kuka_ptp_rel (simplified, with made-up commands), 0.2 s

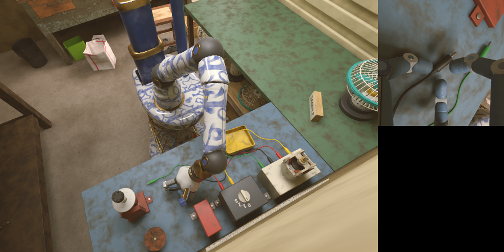R joints -31 42 -51 94 -3 60 156, 510 -165 14, -16 -53 -83, -95 -14 28, 26, tips 0 -21 133, 18 10 132, -18 11 133. Torso joints 403. Base. Camera 713 -155 775, -47 18 -86, 45 89 -7

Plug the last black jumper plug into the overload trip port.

PTP_REL {A1 0.66, A2 0.85, A3 0.39, A4 0.36, A5 0.43, A6 -1.22, A7 -0.11}
GRIP(25.9)
